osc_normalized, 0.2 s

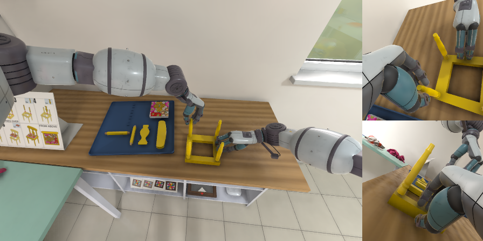R 632 -153 35, 0 57 -82, -1 82 57, 18, tips 21 38 153, 30 77 154, 6 77 155. L 700 16 153, -12 14 -98, -66 73 18, 16, tips 21 -40 153, 34 -76 154, 9 -76 154. Base. Head 6 46. Camera 183 8 685, 69 7 -72, 10 -99 0

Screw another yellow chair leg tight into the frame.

[0.000, 0.000, 0.000, 0.000, 0.000, 0.000, 0.94, 0.000, 0.000, 0.000, 0.000, 0.000, 0.000, 0.000, 0.000, 0.000, -0.002, -0.017, 0.004, 0.001, -0.001, 0.491, 0.73, 0.000, 0.000, 0.000, 0.000, 0.000, 0.000, 0.000, 0.000, 0.000, 0.000, 0.000, 0.000, 0.000, 0.000]
